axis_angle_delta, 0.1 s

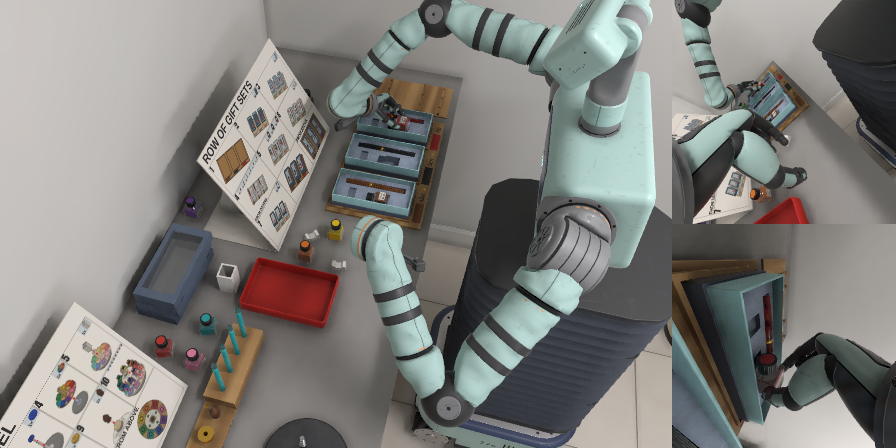R 429 -309 60, -74 -5 -67, 0 -100 7, 17, tips 15 19 104, 12 58 105, 5 38 53. L 360 178 147, 0 0 -100, -9 100 0, 23, tips 13 -14 104, 13 -64 105, 6 -37 62. Base. Camera 266 862 1142, 17 -58 -79, -96 -27 0

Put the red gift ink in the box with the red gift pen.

right position: 0.0 -0.1 -0.2; rotation: -0.99 0.16 0.01 1.4; gripper: 0.1; thumb: 0.5 2.1 -0.6; index: 0.4 -2.0 -0.6; middle: 0.0 0.0 0.0
left position: 0.0 0.0 0.0; gripper: 2.3; thumb: 0.0 0.0 0.0; index: 0.0 0.0 0.0; middle: 0.0 0.0 0.0
base: 0.0 0.0 0.0
